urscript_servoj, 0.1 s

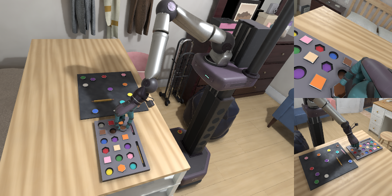R joints 16 70 41 95 43 -31 -55, 622 167 931, 6 21 -98, 100 -3 5, 15, tips 15 26 124, 15 66 126, 6 45 65, -10 42 58, -22 42 52. Torso joints 851. Base. Camera 787 699 1591, -34 -69 -64, -93 33 14
servoj([0.2781, 1.2278, 0.7146, 1.6658, 0.7478, -0.5441, -0.9586])
rq_move(216)
set_thumb([0.015, 0.026, 0.124])
set_index([0.015, 0.066, 0.126])
set_middle([0.006, 0.045, 0.065])
set_ring([-0.010, 0.042, 0.058])
set_little([-0.022, 0.042, 0.052])
set_torso([0.851])
set_base([0.000, 0.000, 0.0000])

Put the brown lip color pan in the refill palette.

servoj([0.2841, 1.2283, 0.7161, 1.6722, 0.7395, -0.5461, -0.9541])
rq_move(254)
set_thumb([0.016, 0.034, 0.123])
set_index([0.017, 0.059, 0.124])
set_ring([-0.010, 0.042, 0.057])
set_base([0.000, 0.000, -0.0001])
